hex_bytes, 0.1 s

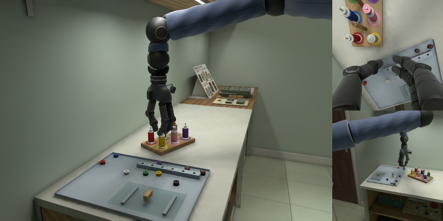R -30 311 899, -1 100 2, 65 2 -76, 22, tips 0 -23 177, 15 22 178, -15 22 178. Base. Camera 450, 0 26 97, 100 1 0

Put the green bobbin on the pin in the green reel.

70F88983E7F47FF88FDB2800800800800800800800800800800800800
